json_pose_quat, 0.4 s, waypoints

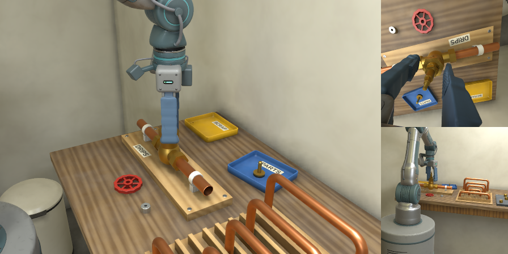R 478 -25 94, 0 0 -100, 49 87 0, 53. Camera 164 -662 458, 44 77 -46, 87 -49 0
{"arm": {"position": [0.478, -0.025, 0.094], "rotation": [0.000, 0.255, 0.967, 0.002], "gripper": 0.053}}

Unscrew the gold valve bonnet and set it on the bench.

{"arm": {"position": [0.488, -0.047, 0.094], "rotation": [0.001, 0.685, 0.728, 0.000]}}
